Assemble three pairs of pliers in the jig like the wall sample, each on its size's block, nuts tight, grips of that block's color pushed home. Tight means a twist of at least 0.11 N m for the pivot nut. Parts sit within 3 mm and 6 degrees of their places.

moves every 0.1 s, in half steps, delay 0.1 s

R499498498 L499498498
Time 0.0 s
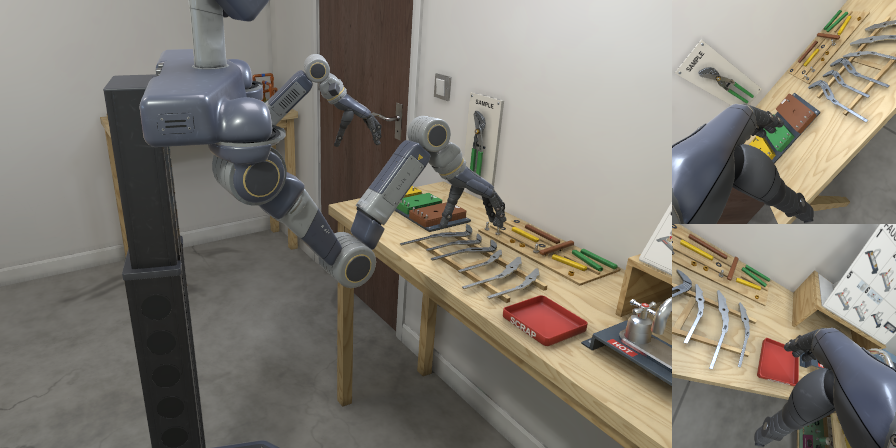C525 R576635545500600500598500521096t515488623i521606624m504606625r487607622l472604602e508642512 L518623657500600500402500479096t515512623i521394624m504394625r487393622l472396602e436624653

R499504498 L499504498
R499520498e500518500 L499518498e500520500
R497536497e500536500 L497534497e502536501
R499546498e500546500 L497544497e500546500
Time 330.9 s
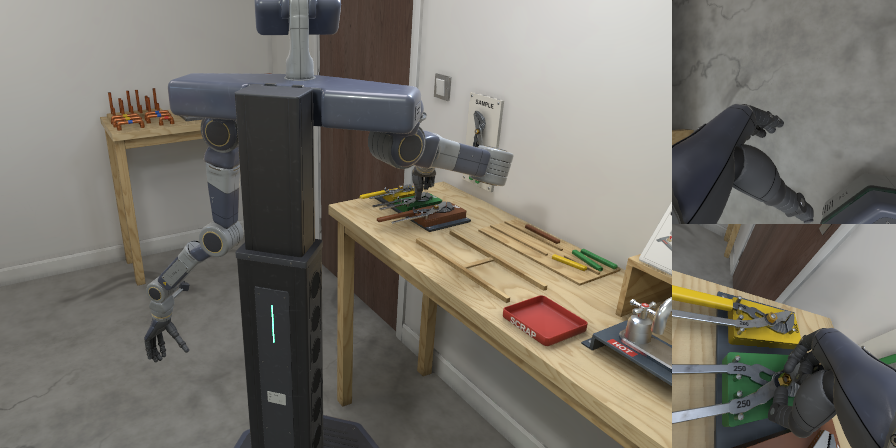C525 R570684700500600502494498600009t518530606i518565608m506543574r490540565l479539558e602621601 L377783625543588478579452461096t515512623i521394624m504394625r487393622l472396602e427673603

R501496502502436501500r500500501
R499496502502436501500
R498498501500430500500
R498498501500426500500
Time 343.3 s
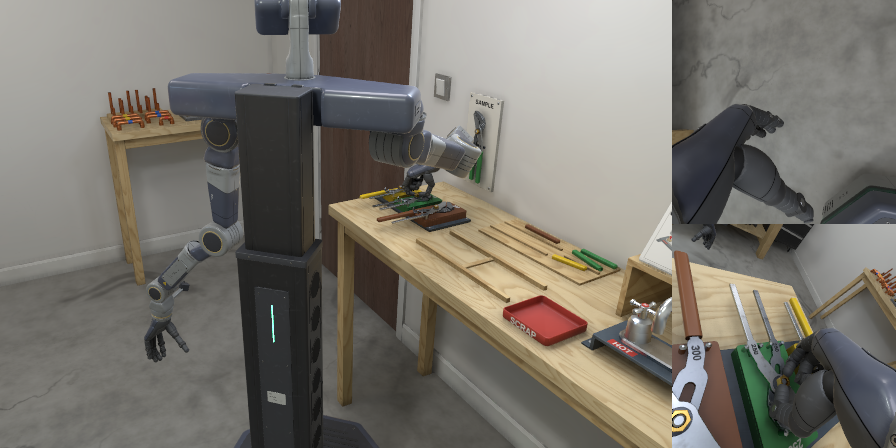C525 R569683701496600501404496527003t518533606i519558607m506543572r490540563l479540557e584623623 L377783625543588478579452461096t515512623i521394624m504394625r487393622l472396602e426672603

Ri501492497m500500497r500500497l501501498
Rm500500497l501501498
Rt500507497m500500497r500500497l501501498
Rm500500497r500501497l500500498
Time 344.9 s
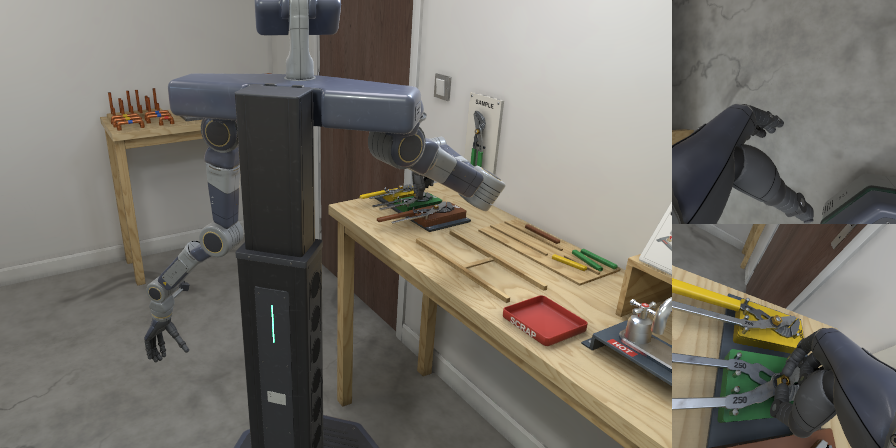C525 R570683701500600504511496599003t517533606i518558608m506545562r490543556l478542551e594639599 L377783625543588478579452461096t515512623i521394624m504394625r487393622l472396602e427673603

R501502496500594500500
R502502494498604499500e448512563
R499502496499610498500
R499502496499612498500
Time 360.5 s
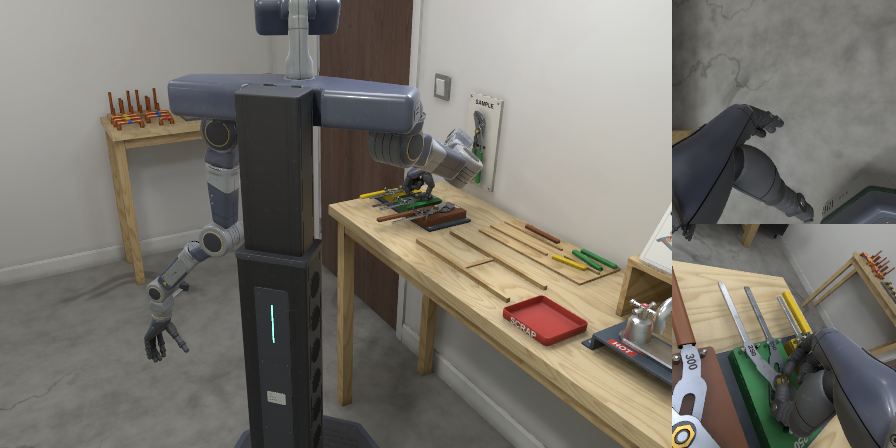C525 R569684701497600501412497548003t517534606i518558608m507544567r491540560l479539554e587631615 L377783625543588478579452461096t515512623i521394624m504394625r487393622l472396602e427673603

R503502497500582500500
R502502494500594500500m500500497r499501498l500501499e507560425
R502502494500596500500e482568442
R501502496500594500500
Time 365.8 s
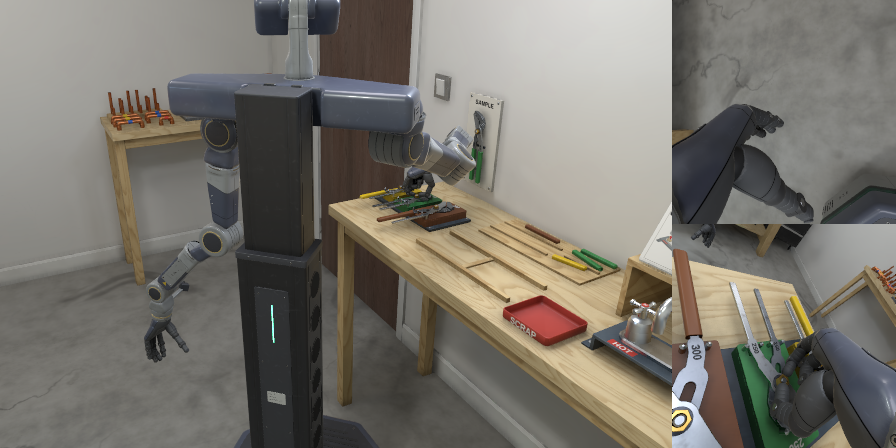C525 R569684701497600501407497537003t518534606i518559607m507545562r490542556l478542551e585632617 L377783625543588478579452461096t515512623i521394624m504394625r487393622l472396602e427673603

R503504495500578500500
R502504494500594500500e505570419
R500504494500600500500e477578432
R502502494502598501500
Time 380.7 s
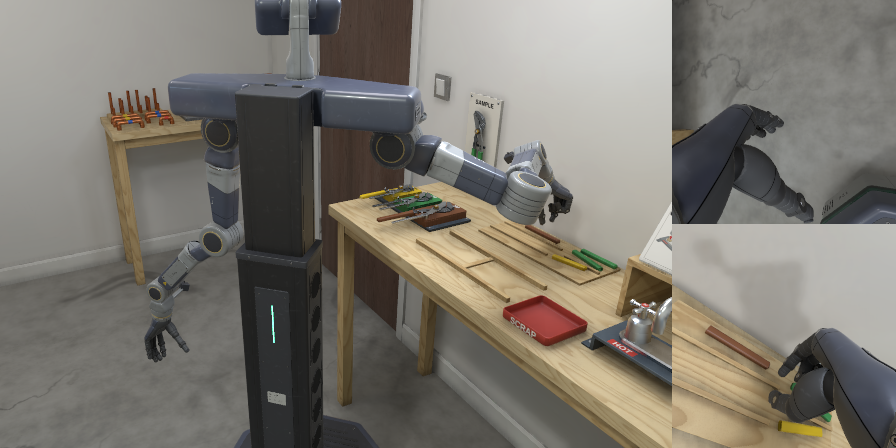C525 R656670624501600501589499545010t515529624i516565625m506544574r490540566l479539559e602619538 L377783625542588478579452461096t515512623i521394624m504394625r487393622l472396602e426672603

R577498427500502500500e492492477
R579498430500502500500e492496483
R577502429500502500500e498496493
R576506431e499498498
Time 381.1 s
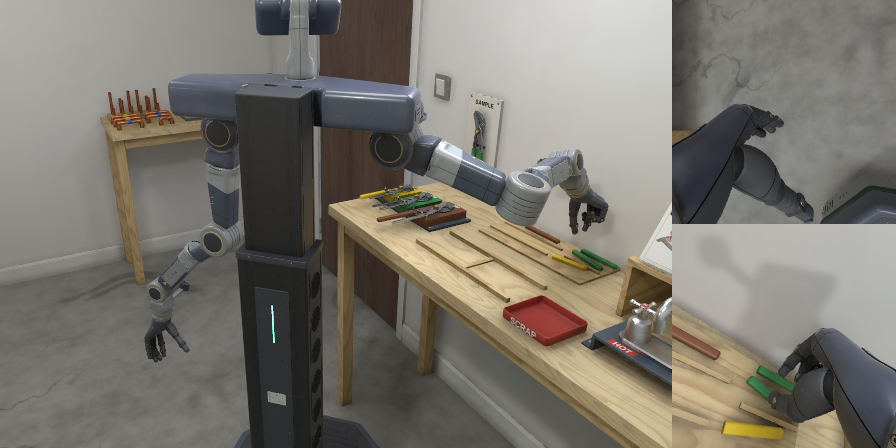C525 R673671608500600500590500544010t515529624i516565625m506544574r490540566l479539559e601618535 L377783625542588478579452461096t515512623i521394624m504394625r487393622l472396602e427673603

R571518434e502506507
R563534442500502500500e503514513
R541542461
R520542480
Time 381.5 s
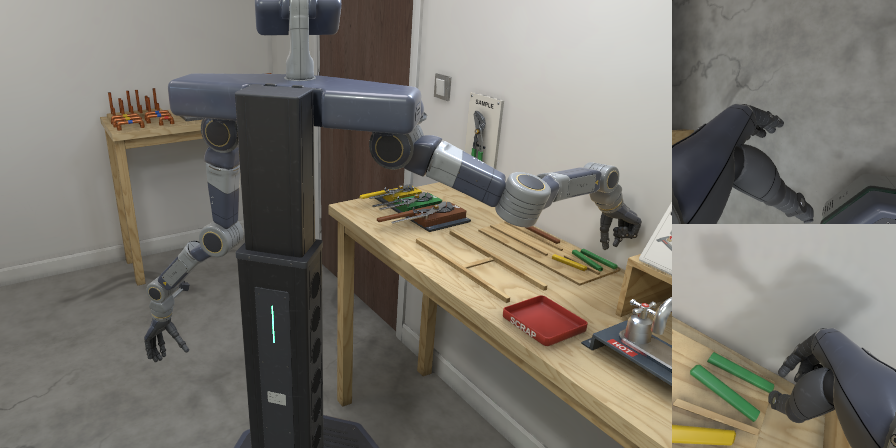C525 R686677596499600501590500543010t515529624i516565625m506544574r490540566l479539559e601620537 L377783625542588478579452461096t515512623i521394624m504394625r487393622l472396602e427673603

R504526493
R499506498
hold
hold
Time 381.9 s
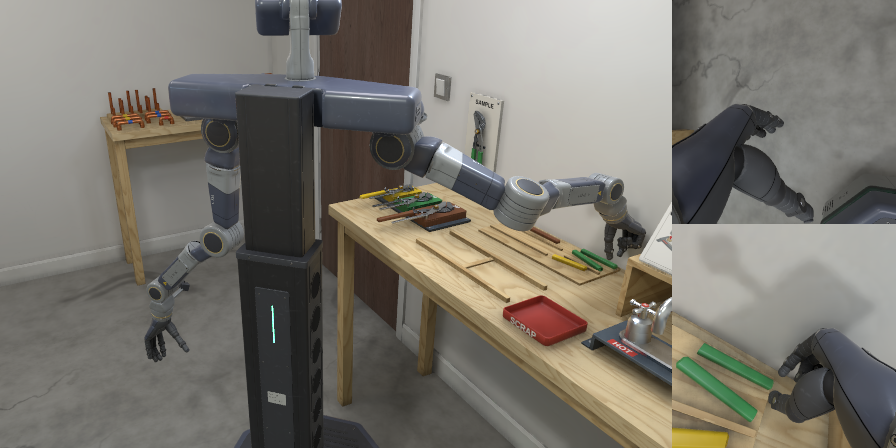C525 R687681595500600500590500543010t515529624i516565625m506544574r490540566l479539559e601622538 L377783625542588478579452461096t515512623i521394624m504394625r487393622l472396602e427673603

hold
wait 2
R496496501
hold
hold
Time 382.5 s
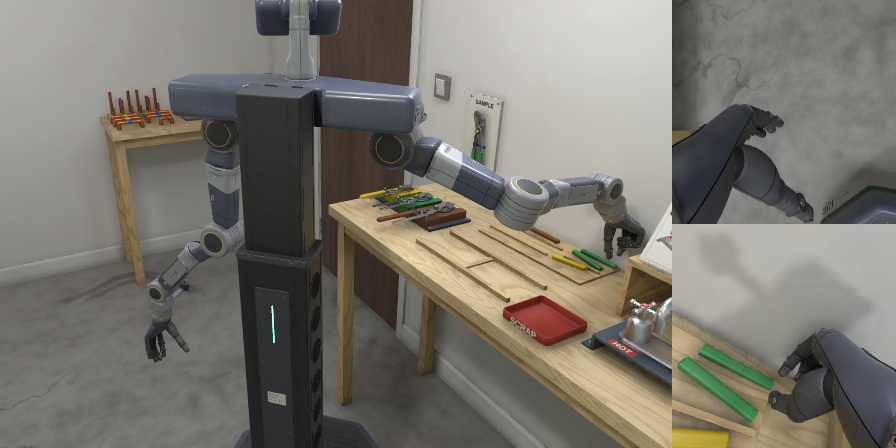C525 R687680596500600500590500543010t515529624i516565625m506544574r490540566l479539559e601622538 L377783625542588478579452461096t515512623i521394624m504394625r487393622l472396602e427673603

hold
R496510507506494487500
R492520516511490476500
R491530512509492482500
R495532503
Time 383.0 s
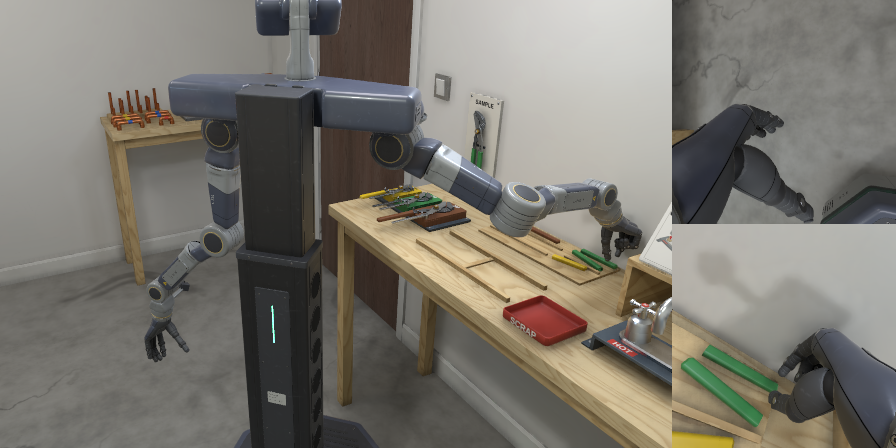C525 R687684598510599505588489546010t515529624i516565625m506544574r490540566l479539559e597628535 L377783625542588478579452461096t515512623i521394624m504394625r487393622l472396602e427673603

R494522498499502502500
R492506498496506509500
R491496496493508513500e514478508
R491494494493506511500
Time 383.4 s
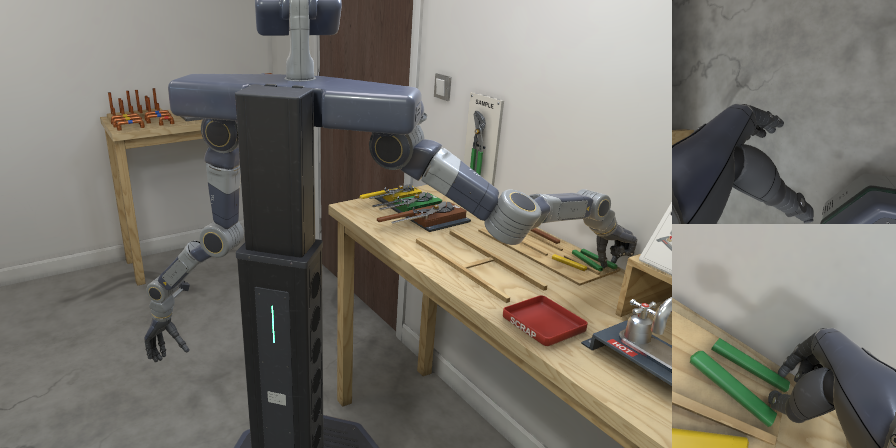C525 R686688598507600504589492545010t515529624i515565625m506544574r490540566l479539559e598627537 L377783625542588478579452461096t515512623i521394624m504394625r487393622l472396602e427673603

R495494497496504507500
hold
R503498503499500502500
R505498503499500502500
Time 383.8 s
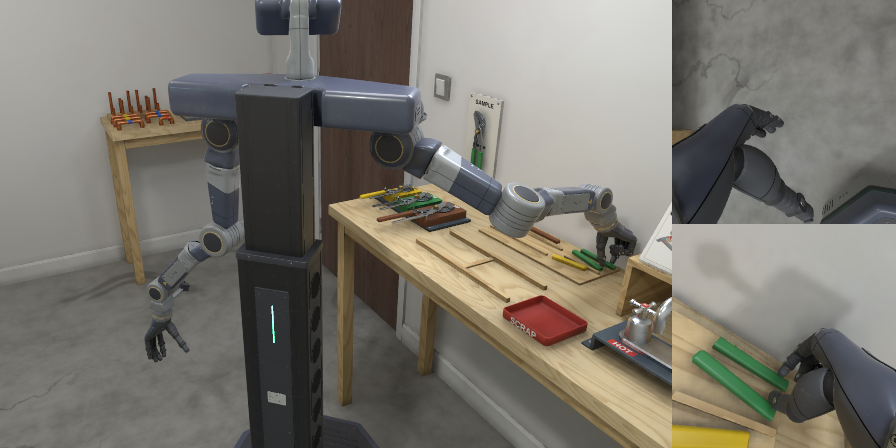C525 R685687598502600501590497542010t515529624i515565625m506544574r490540566l479539559e599625538 L377783625542588478579452461096t515512623i521394624m504394625r487393622l472396602e427673603

R504502501499500502500
R500506500499500502500
R498508499
R498508499
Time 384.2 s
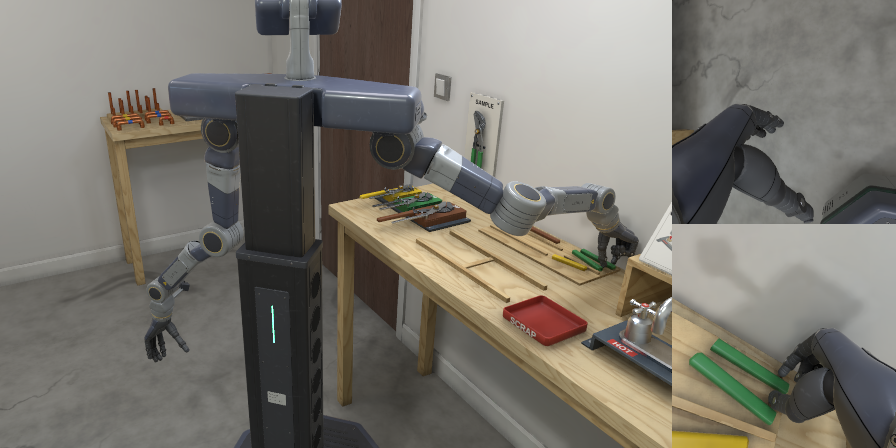C525 R686688598501600500590499543010t515529624i515565625m506544574r490540566l479539559e600626540 L377783625542588478579452461096t515512623i521394624m504394625r487393622l472396602e427673603

hold
R499504498498500501500
Rt500505500i500497500
R499502498500500500500t500505500i500496500
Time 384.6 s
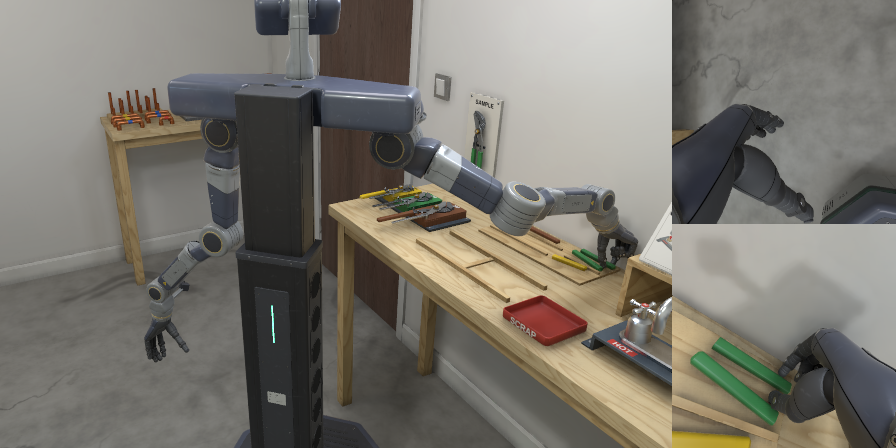C525 R686689598500600500590500543010t515529624i515565625m506544574r490540566l479539559e600626540 L377783625543588478579452461096t515512623i521394624m504394625r487393622l472396602e427673603

Rt500506500
Rt500506500i500495500
Rt500506499
Rt500504499i500497499
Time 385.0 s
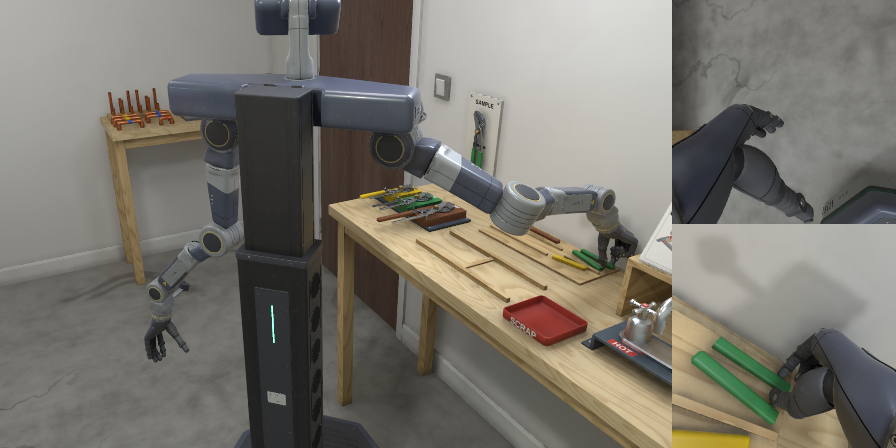C525 R686689598500600500590500543005t515533625i515561626m506543574r490540566l479539559e600626540 L377783625543588478579452461096t515512623i521394624m504394625r487393622l472396602e427673603

Rt500508497i501494497m500500498r500500498l500501499
Rt501512496i502490496m500500497r500500497l500500497
Ri502490497m500500497
Rm500500497r500500497l501500497
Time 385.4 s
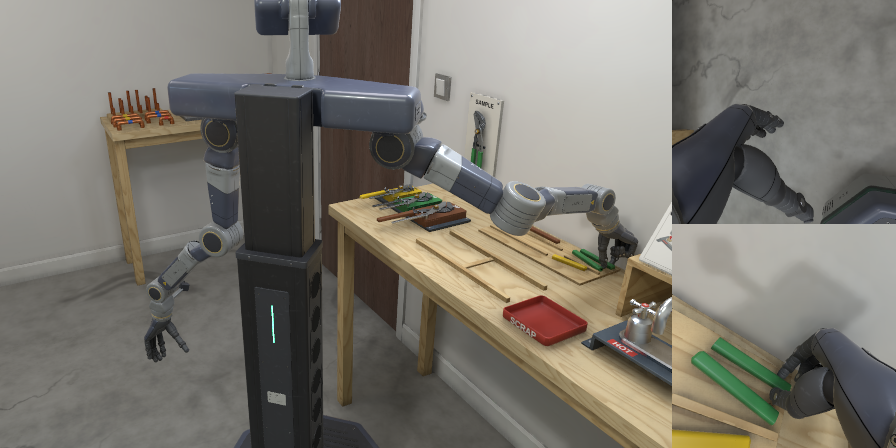C525 R686689598500600500590500543003t515534624i516560625m507544572r490540564l479539558e600626540 L377783625542588478579452461096t515512623i521394624m504394625r487393622l472396602e427673603

Rm500500497r500500497
Ri501490497m500500497l501501498
Rm500500497r500500497l500500498
hold
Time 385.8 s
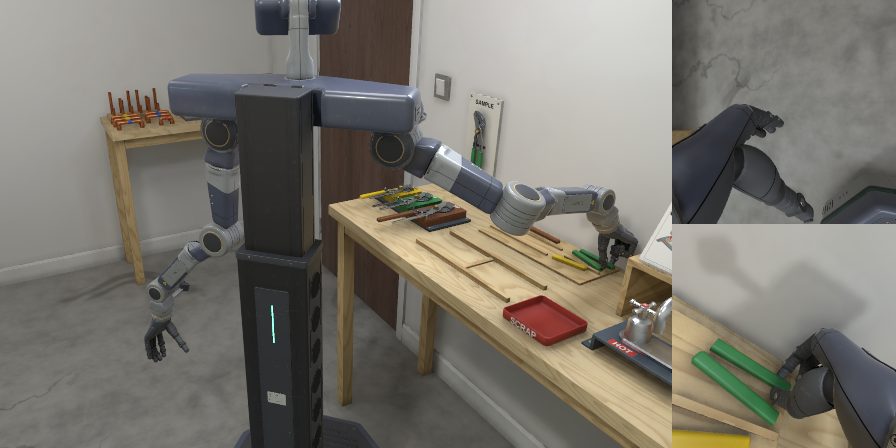C525 R686689598500600500590500543003t515534624i516560625m507544568r490540560l479540555e600626540 L377783625542588478579452461096t515512623i521394624m504394625r487393622l472396602e427673603

Rm500500497r500501497l500500498
R500498500
R500474500
R497442503m500500497r499501498l500501499
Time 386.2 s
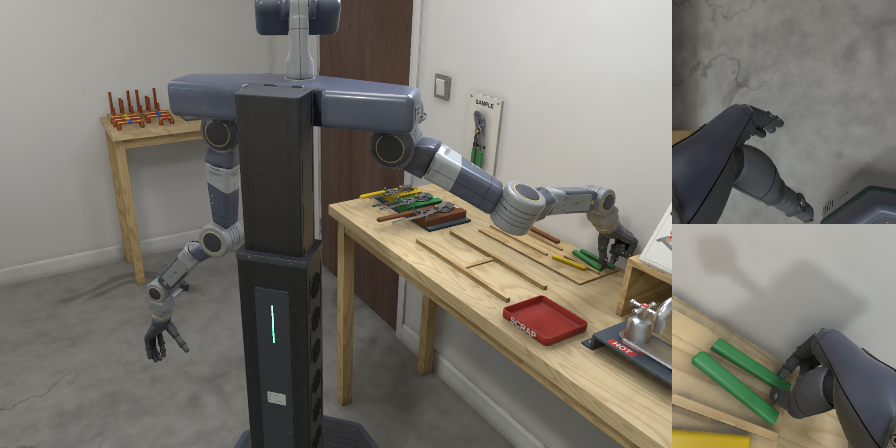C525 R686687598500600500590500543003t515534624i516560625m507544565r490541558l479540553e600625540 L377783625542588478579452461096t515512623i521394624m504394625r487393622l472396602e427673603

R487418517e511460489
R475412539e514454495
R459428562m500501499r500502499l500501499e515464506
R446450579e513476514
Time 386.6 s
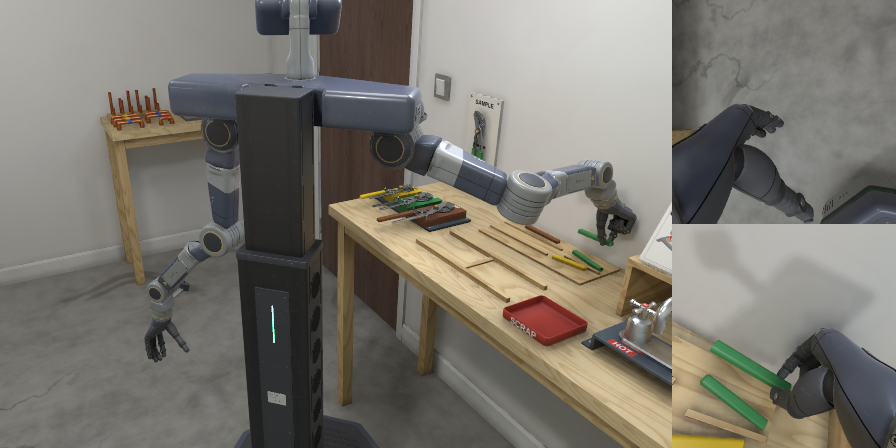C525 R681670606501600500590500543003t515534624i516560625m507544563r490542556l478541552e603617538 L377783625542588478579452461096t515512623i521394624m504394625r487393622l472396602e427673603

R437472583e513486520
R429484581e511492521
R420494574e509498521
R416496569e508502523
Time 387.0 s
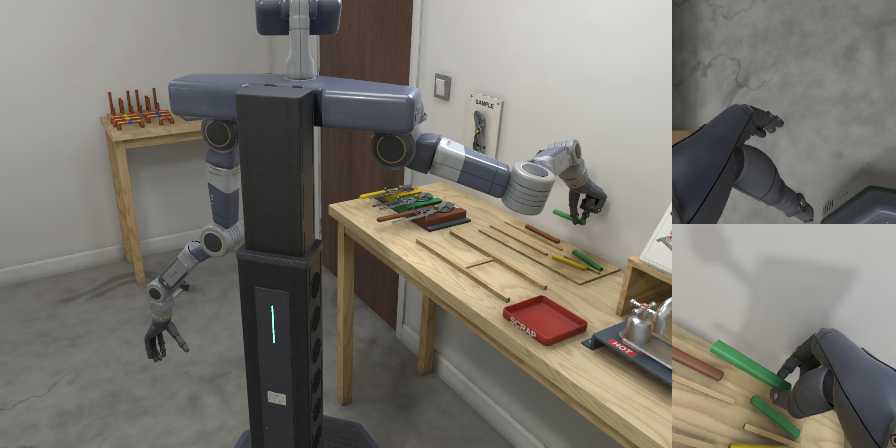C525 R666667624501600500590500543004t515534624i516560625m507545562r490543556l478541551e605615543 L377783625542588478579452461096t515512623i521394624m504394625r487393622l472396602e427673603

R411498563e508506525
R408498558e507506527
R404498551e507506529
R401498546e507506529
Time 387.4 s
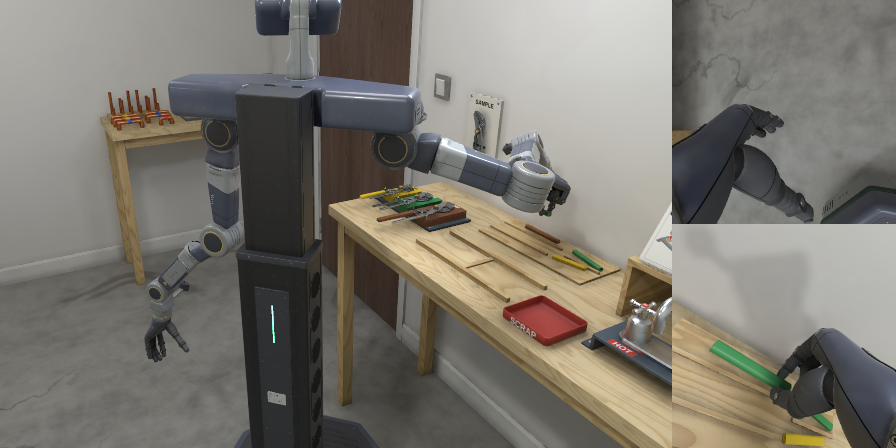C525 R647666637501600500590500543004t515534624i516560625m507545562r490543556l478541551e607616548 L377783625542588478579452461096t515512623i521394624m504394625r487393622l472396602e427673603

R399498539e506508531
R396500535e506510533
R395500530e506508539
R394498526e505508543
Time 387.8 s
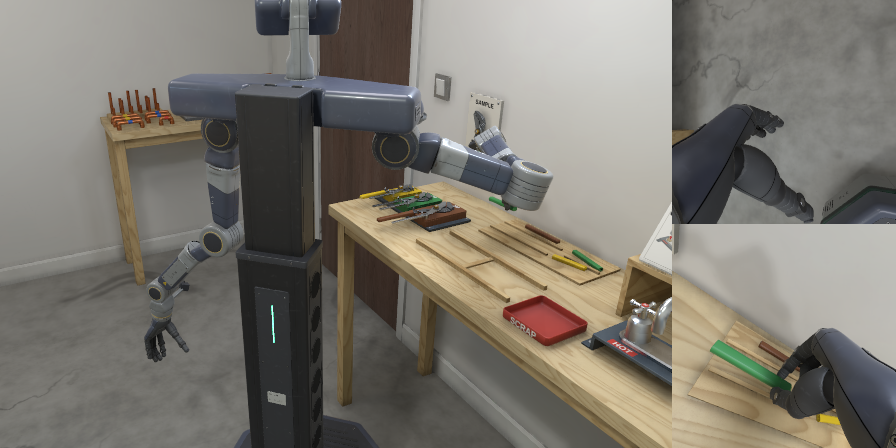C525 R625667646501600500590499543004t515534624i516560625m507545562r490543556l478541551e608618555 L377783625542588478579452461096t515512623i521394624m504394625r487393622l472396602e427673603

R393498521e504510549
R392500517500496500500e502514548
R399500513499474502500e501506527
R411498510499450502500e503494497
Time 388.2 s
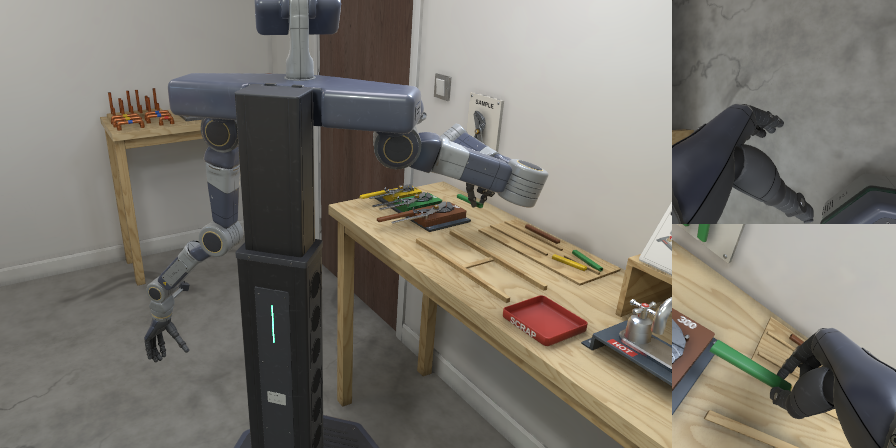C525 R599666651500600500584500554004t515534624i516560625m507545562r490543556l478541551e609620564 L377783625542588478579452461096t515512623i521394624m504394625r487393622l472396602e427673603

R424498505500432500500e500488475
R433500503500424500500e498486467
R438500500499422502500e500480463
R442498501499422502500e502472468
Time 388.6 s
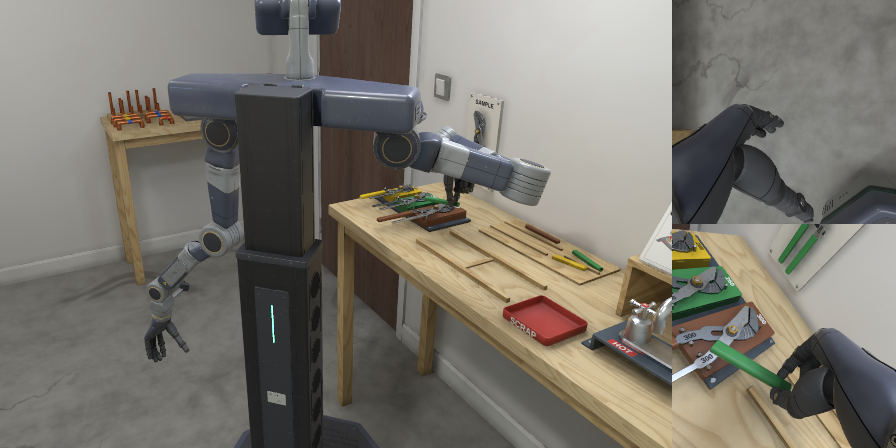C525 R586667652501600499549500587004t515534624i516560625m507545562r490543556l478541551e609617558 L377783625543588478579452461096t515512623i521394624m504394625r487393622l472396602e427673603

R446498500502422501500e503466474
R449498499502422501500
R451498497501424502500
R452498500501424502500
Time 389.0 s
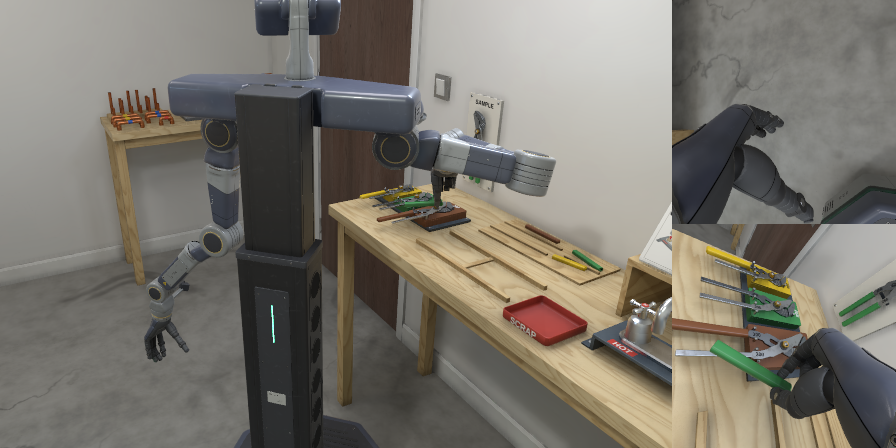C525 R575667652500600499493501600004t515534624i516560625m507545562r490543556l478541551e610609555 L377783625542588478579452461096t515512623i521394624m504394625r487393622l472396602e427673603

R452498500502422501500
R455498498502422501500
R455498498500422500500
R453498498500422500500
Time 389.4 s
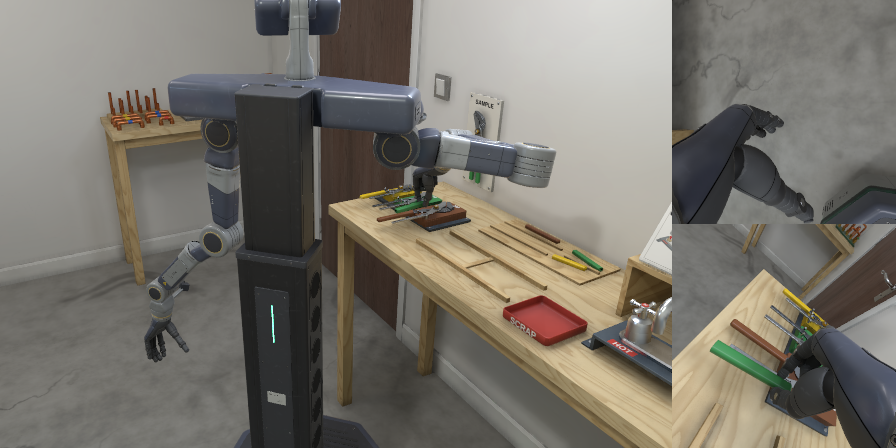C525 R565667652501600500440500580004t515534624i516560625m507545562r490543556l478541551e611609561 L377783625542588478579452461096t515512623i521394624m504394625r487393622l472396602e427673603

R453498496500422500500
R453498496500422500500e496520569
R453498496499422502500e494512577
R454500494500422500500e491506580
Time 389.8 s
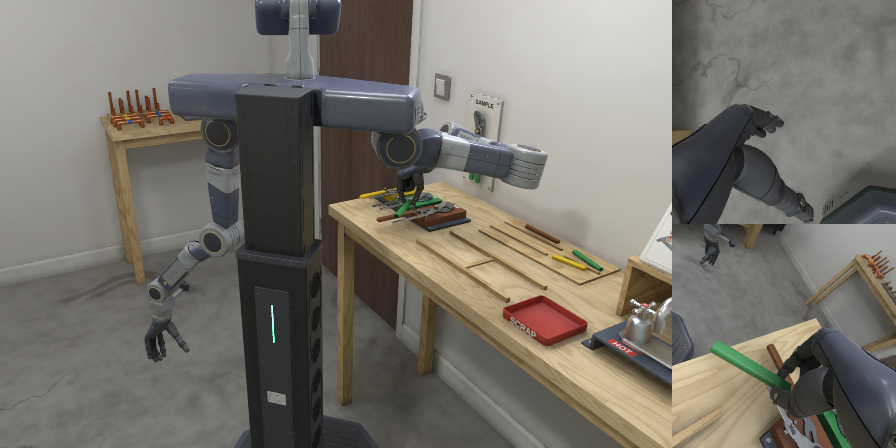C525 R553666651500600500403500526004t515534624i516560625m507545562r490543556l478541551e610613576 L377783625542588478579452461096t515512623i521394624m504394625r487393622l472396602e426672603

R454500494502424501500e486500585
R454498494502424501500e478500589
R454498494500422500500e471500594
R452500494500422500500e465494594
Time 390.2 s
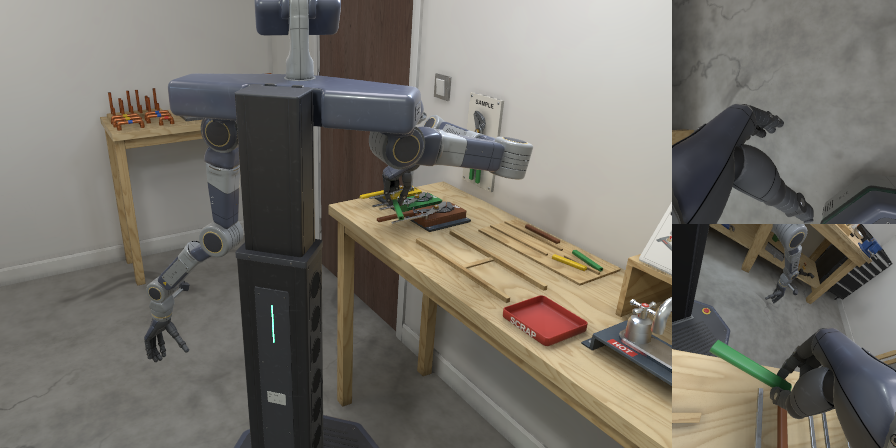C525 R544666651500600500403500475004t515534624i516560625m507545562r490543556l478541551e606613595 L377783625542588478579452461096t515512623i521394624m504394625r487393622l472396602e427673603

R450500493500424500500e460490591
R450500493500424500500e451490591
R450500493500424500500e444492589
R448498493500424500500e439492581
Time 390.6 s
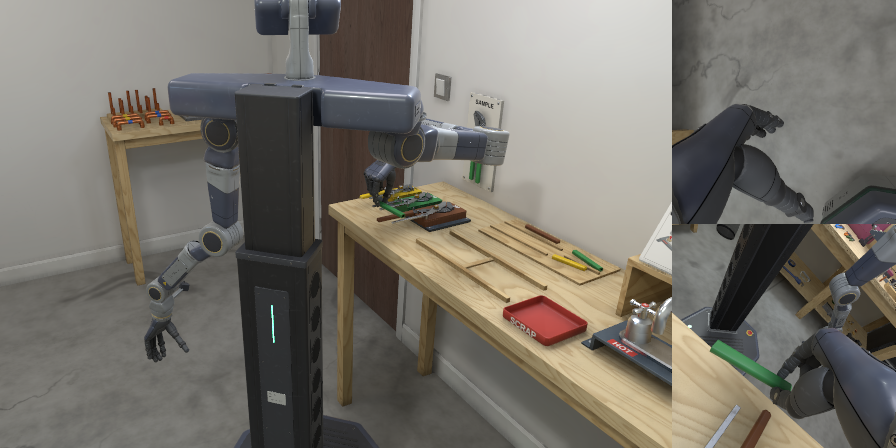C525 R533667650499600500433499426004t515534624i516560625m507545562r490543556l478541551e597611614 L377783625542588478579452461096t515512623i521394624m504394625r487393622l472396602e427673603

R445498490500424500500t502511497e432490577
R443500489501424498500e424482575
R439500488501424498500e419464572
R435498487500426500500e412456566
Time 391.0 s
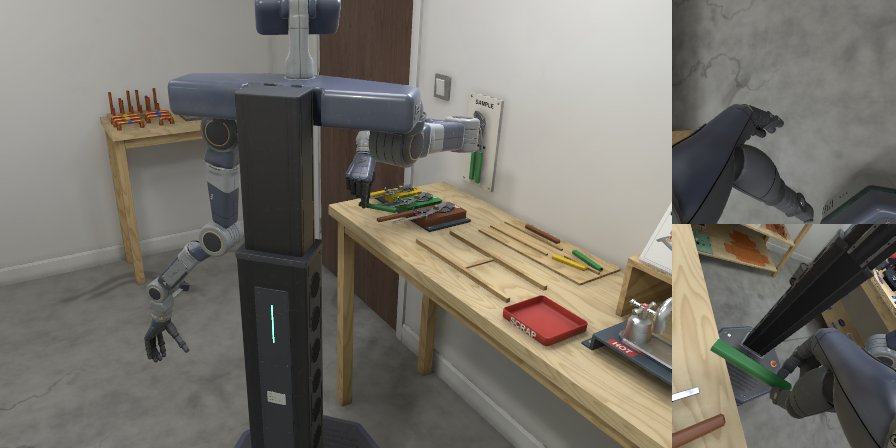C525 R521667648500600500485500401004t516534624i516560625m507545562r490543556l478541551e581607631 L377783625543588478579452461096t515512623i521394624m504394625r487393622l472396602e426672603

R439498488499438502500e418456553
R449500491500452500500e428476537
R471500492502474501500e460492518 Le500500500
hold
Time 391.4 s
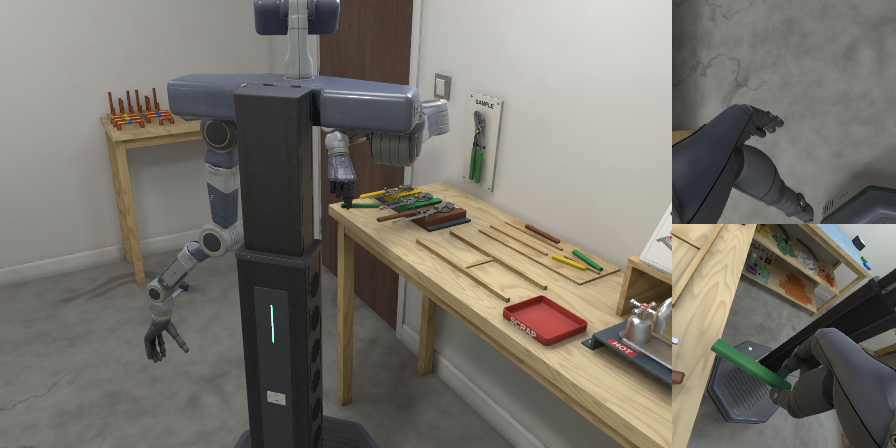C525 R510667646500600500521500402004t516534624i516560625m507545562r490543556l478541551e566601639 L377783625543588478579452461096t515512623i521394624m504394625r487393622l472396602e426672603

hold
hold
R501498498500500500500
hold
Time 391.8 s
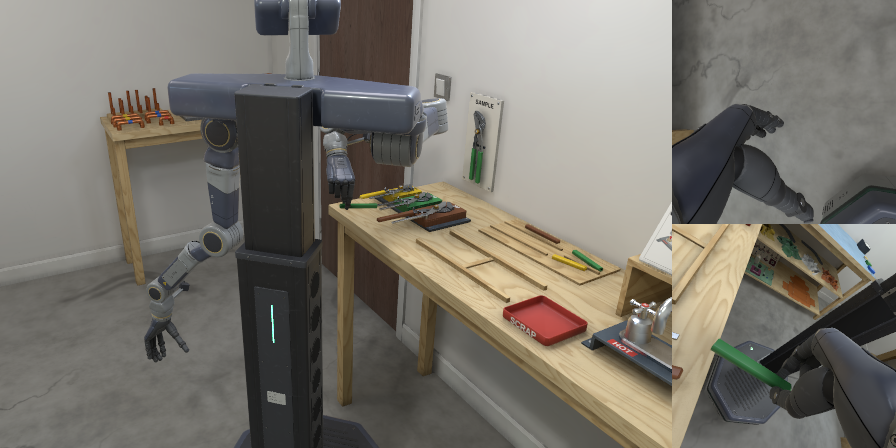C525 R510666646500600500521500402004t516534624i516560625m507545562r490543556l478541551e566601639 L377783625543588478579452461096t515512623i521394624m504394625r487393622l472396602e427673603

B503498505
B512492518
B525484536
B537477551
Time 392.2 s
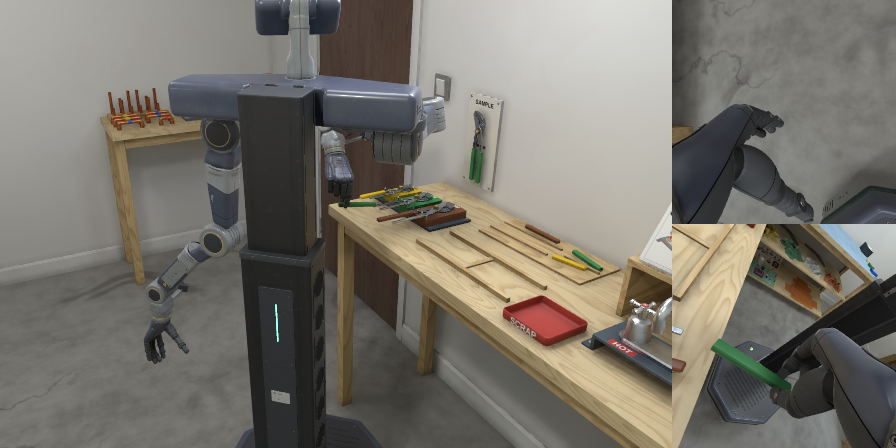C525 R509666653500600500529500404004t516534624i516560625m507545562r490543556l478541551e567601648 L378783622544588481581452467096t515512623i521394624m504394625r487393622l472396602e430673604

B543473558
B543473558
B537477552
B527484539
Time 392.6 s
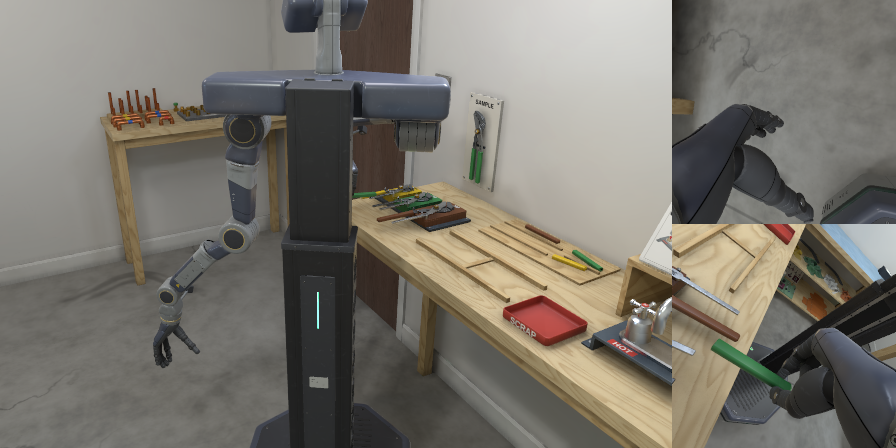C525 R512667671500600499542500409004t516534624i516560625m507545562r490543556l478541551e567601676 L386783620546588488585452480096t515512623i521394624m504394625r487393622l472396602e439673609

B514492521
hold
hold
hold
